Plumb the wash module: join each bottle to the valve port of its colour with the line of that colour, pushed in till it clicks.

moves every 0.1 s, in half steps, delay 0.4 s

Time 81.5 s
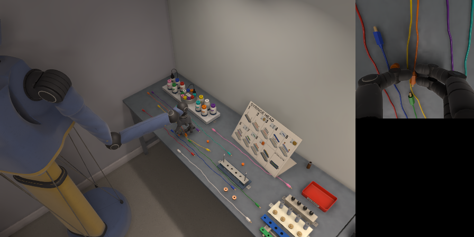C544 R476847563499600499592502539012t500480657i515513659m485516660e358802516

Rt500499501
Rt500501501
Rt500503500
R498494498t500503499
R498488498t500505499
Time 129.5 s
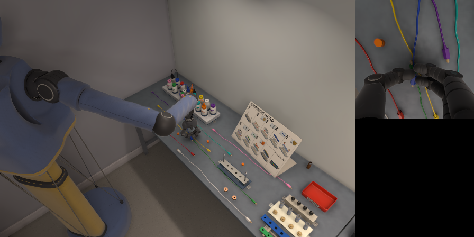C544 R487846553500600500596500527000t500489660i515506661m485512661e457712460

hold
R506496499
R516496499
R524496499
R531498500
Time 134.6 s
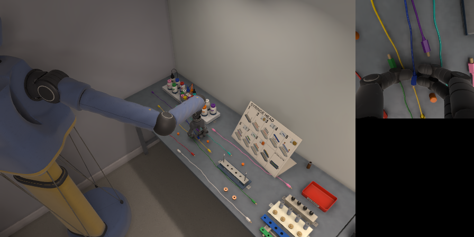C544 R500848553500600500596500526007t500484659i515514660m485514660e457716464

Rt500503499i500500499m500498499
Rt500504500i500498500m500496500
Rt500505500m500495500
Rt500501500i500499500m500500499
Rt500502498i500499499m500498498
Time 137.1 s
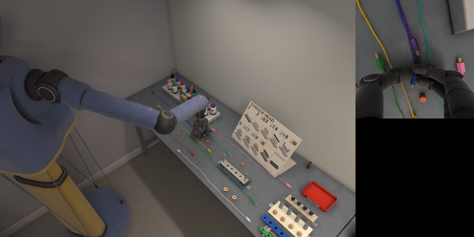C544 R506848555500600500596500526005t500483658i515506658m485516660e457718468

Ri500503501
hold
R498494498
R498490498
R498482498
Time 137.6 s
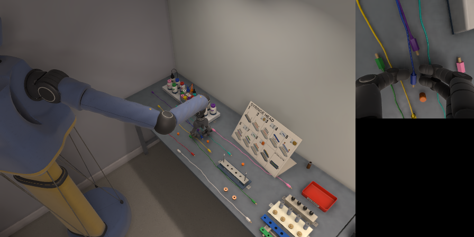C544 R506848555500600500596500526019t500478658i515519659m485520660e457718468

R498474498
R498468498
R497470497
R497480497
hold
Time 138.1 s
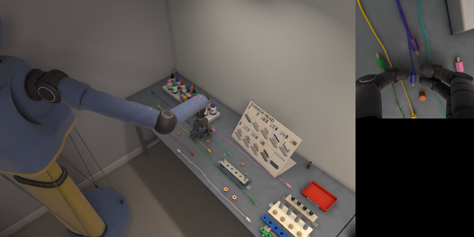C544 R506845555500600500596500526019t500478658i515519659m485520660e457716467

hold
hold
hold
R498496498
hold
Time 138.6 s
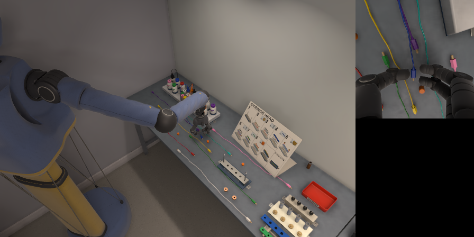C544 R506841555500600500596500526019t500478658i515519659m485520660e458713467

hold
R498498498
R496508499500498500500
R493520497500494500500
R493526497
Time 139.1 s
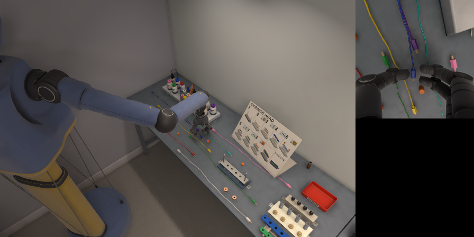C544 R506842555500600500596500526019t500478658i515519659m485520660e458714467

R497524497
R497516497
R496508499
hold
R498498498
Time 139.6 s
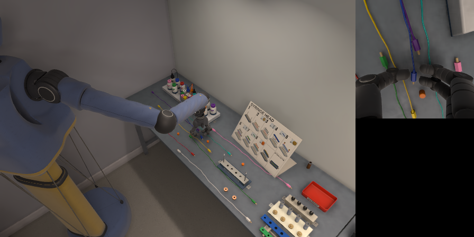C544 R506847555500600500596500529019t500478658i515519659m485520660e457718468

Rt500505501i500497501m500495500
Ri500496501
Rt500505500i500495500m500495500
Rt500504500i500495500m500494500
Ri500495500m500495500
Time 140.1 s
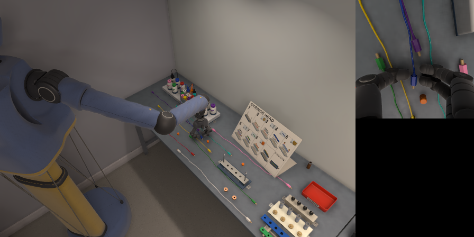C544 R505849555500600500596500529017t500479658i515519660m485519660e457719468

Rt500498499i500495500m500500499
Rt500498499i500495500
Rt500501499i500500499m500498499
Rt500505498i500499498m500495498
Ri500500499m500496499
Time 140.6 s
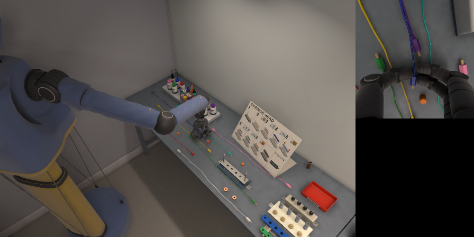C544 R506849555500600500596500529007t500484659i515511660m485514661e457719468

hold
Ri500499500m500497499
Rm500496499
Rt500503498i500498499m500495498
Rt500504498
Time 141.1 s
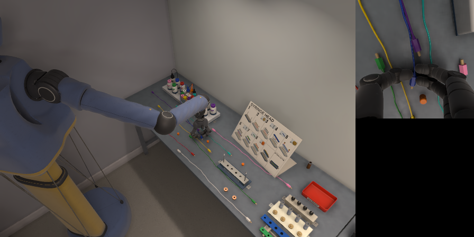C544 R506849555500600500596500529004t500485658i515509659m485513660e457719468

Rt500505498i500498499m500495498
Rm500494498
Rt500506497i500498499
Ri500497499m500493497
R498492498t500507497
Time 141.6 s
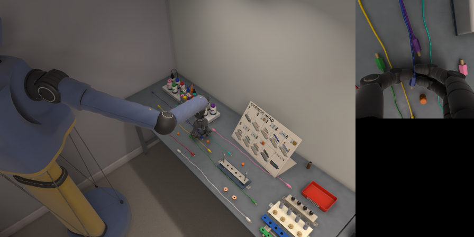C544 R506849555500600500596500529003t500485658i515508658m485513660e457719468

R495478503502500500500
R493462514504500499500t500508495i500496498m500492496
R485442536508502498500t500509494i500496498m500491496
R475430556514506497500i500496498
R469428574519508494500t500510494i500496498m500490496
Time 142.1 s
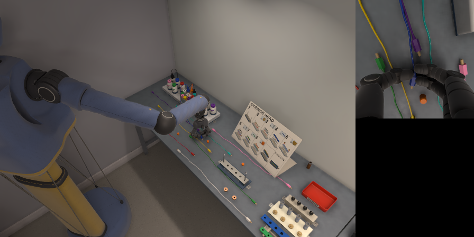C544 R505848555500600500596500529001t500486659i515507658m485512660e457718468

R465432585521508493500i500496498
R465436592523508495500t500511493i500495498m500489496
R465440594524508497500t500512492m500489495
R463444596526508496500t500513492i500495497m500488495
R463446596526508496500i500494497
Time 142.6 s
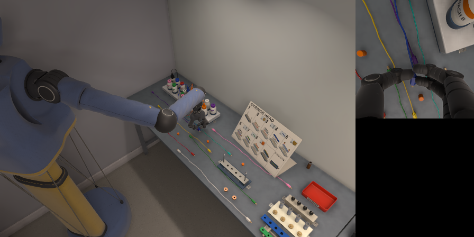C544 R500833570504599511597493524000t500486659i515505658m485512660e459711465

R464446598528510496500t500514491m500487494
R463448596528510496500t500515490i500493496
R462450598528508496500m500486493e486542513
R462452600530508496500t500516490i500493496e485544516
R462456600530508496500t500516489m500485493e479556517
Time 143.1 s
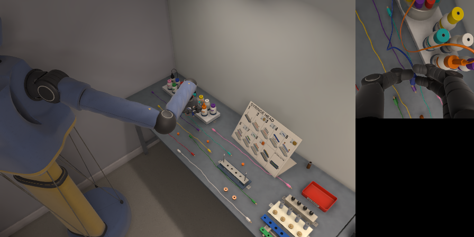C544 R491818597510594532598485514000t500486660i515504658m485511661e457716465

R462454600530508496500i500492495e474564522
R462458600532508497500t500517488m500484492e469568527
R464460600532508497500e465570528
R465462602535508499500e462574531
R463464602536508498500t500519487i500491494m500483491e458576534
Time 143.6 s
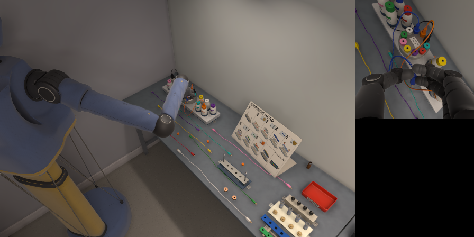C544 R482805625516583554598480501000t500487660i515503658m485511661e453729471

R463468604536508498500e451578539
R465470604538508498500e445580547
R466474606538506498500t500520485i500490494m500481490e439582550
R466482606541506499500e433584559
R467490605545506499500e422586566
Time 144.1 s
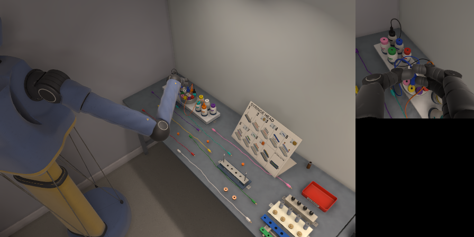C544 R473794654522563574597481488000t500487660i515503658m485512661e442748481

R471506600545506499500t500521484i500489493m500480489e415582572
R477528585543506499500e417574571
R483550563536504498500t500522483i500488492m500479488e424562564
R491560535524502499500
R495554513514502499500
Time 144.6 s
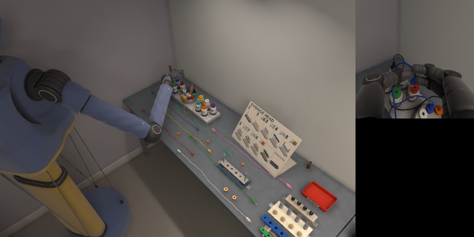C544 R464789683526534590596488477000t500487661i515502658m485512661e425769498

R498544500
R498530498t500521484i500489493m500480489
R498514498t500518487i500492495m500483491
Rt500515490i500495497m500486493
Rt500513491i500496497m500487494
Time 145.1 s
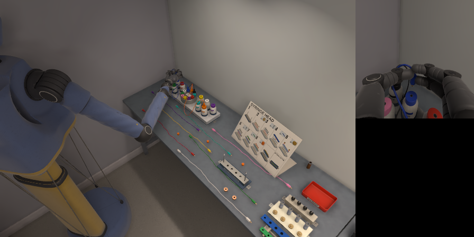C544 R462802696528513595596494472000t500487661i515502658m485511661e411779508

hold
hold
R500496498
R500500498496500501500
R500502500494500499500
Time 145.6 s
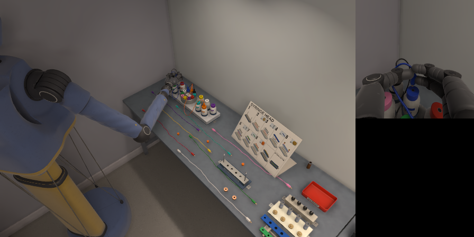C544 R462805696529512595596494472000t500487661i515502658m485511661e410780509

R500502500494498499500
R500504498
R500504498496500501500
R498504498
R498504500
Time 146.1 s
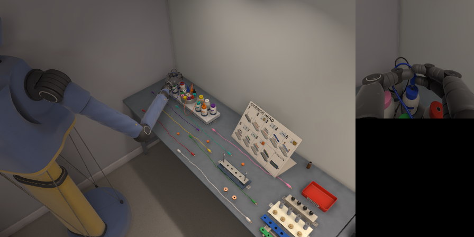C544 R463806696528516595596493473000t500487661i515502658m485511661e411779509

R498506498
R498506498
R498508498
R498510498t500514490i500495497m500486493
R498510498t500517488i500493496m500484492
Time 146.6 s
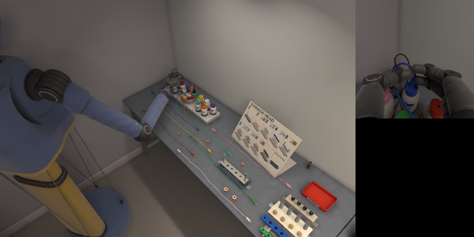C544 R463808696528517594596493473000t500487661i515502658m485511661e411779509

R498514498t500519487i500492495m500483491
R498516498t500521485i500490494m500481490
R498516498t500522483i500488492m500479488
R498514498t500524481i500487491m500477487
Re503496505
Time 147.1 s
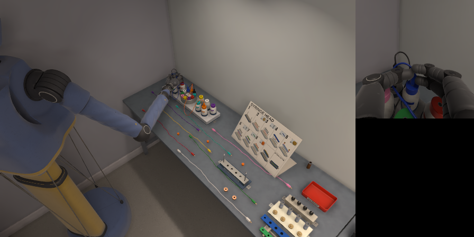C544 R463810696528517594596493473000t500487661i515502658m485511661e410780510

hold
hold
hold
R498506498t500522483i500489493m500480489
R496498499t500514490i500497497m500487494
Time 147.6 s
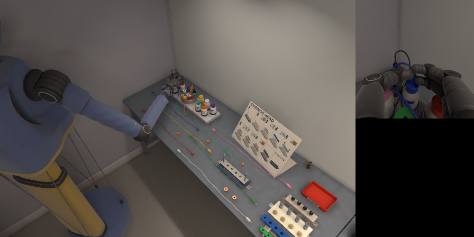C544 R463811696528517594596493473000t500487661i515502658m485511661e411779510

R496496499t500498496i500512501m500503498
Rt500493498i500516502m500507499
Rt500492498i500517503m500508500
Rt500493500i500508502
Rt500497500m500502500
hold
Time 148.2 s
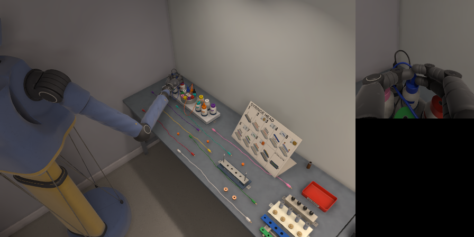C544 R463811697528518594596493473002t500486659i515507658m485512660e411779510

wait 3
Rt500501500
R496496501
hold
Rt500500501
Rt500500501
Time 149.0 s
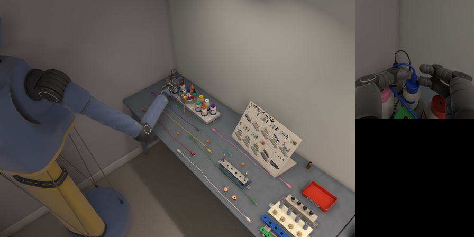C544 R463811696528517594596493473017t500479658i515519661m485519660e411779510

hold
R497494497t500498500i500501499m500501500
R497476495498500498500
R496456491495498495500i500501500
R492434471483496485500
R489426447470492476500t500499500e578442442
R487430429462486467500e596420432
R486452417457482462500e596408434
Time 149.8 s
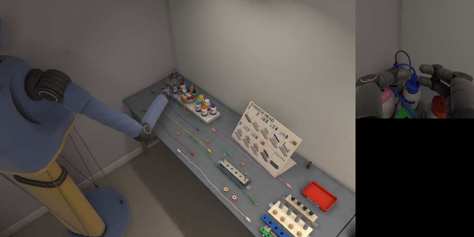C544 R462807696528519594596491473019t500479659i515520660m485520660e413778508

R488470415457478460500t500501500e591402439
R490480416457474460500e585398449
R491488412457472460500e580392454
R493490411457470460500
R495496409457466462500
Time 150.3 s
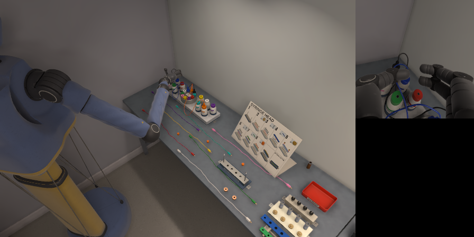C544 R460793679527539588591460490020t500478659i515520660m485520660e435758491

R495498409459464464500
R495500411462462467500
R497502411462460467500
R499504410463458469500
R499506410465456469500
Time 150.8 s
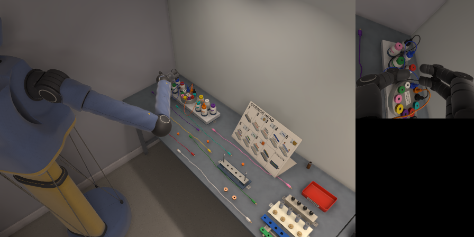C544 R458792656523561576567434533019t500479659i515520660m485520660e453730479

R501506408465454471500
R499508408465452473500
R503510407468452474500
R503512407470450476500
R503512407471448478500
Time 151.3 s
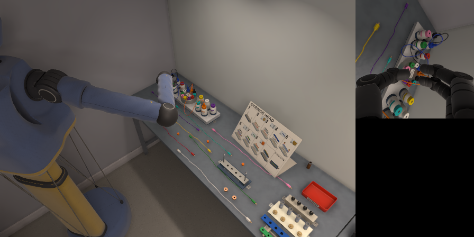C544 R457794632519577561525436573019t500479659i515520660m485520660e463703472

R501512410471448480500
R503514407471446482500
R503516409474446483500
R504516407476444483500
R505518409476444485500
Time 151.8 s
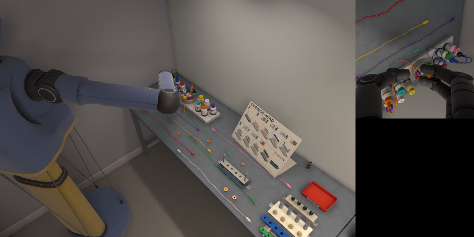C544 R458798607514588546473459587019t500479659i515520660m485520660e466677468

R505518409477444487500
R505520409479444488500
R505522409479442490500
R505524409480442492500
R507524408482442492500
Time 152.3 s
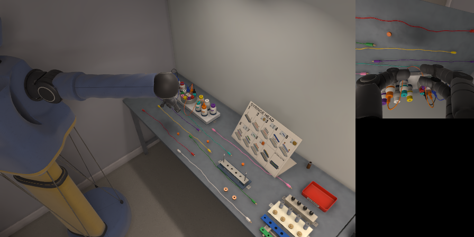C544 R459804579509595529423488563019t500479659i515520660m485520660e466655469

R506526407482442494500
R507530408485440495500
R507534408485440497500
R509538408485442497500
R509542410487442499500
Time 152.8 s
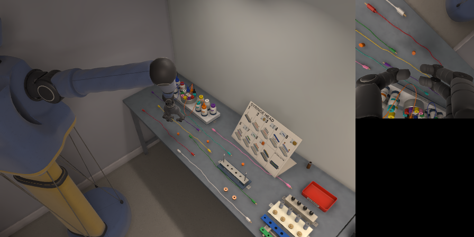C544 R461811557505598517402502519019t500479659i515520660m485520660e465641472

R508548414488444501500
R508552423490448500500
R505554440494460499500
R503552456496472499500
R501542475496484501500
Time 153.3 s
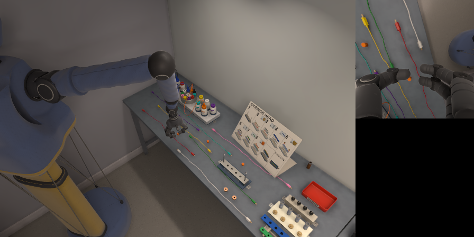C544 R464822532501600505407503464019t500479659i515520660m485520660e465640475

R498528490498494500500
R497512497
hold
hold
hold
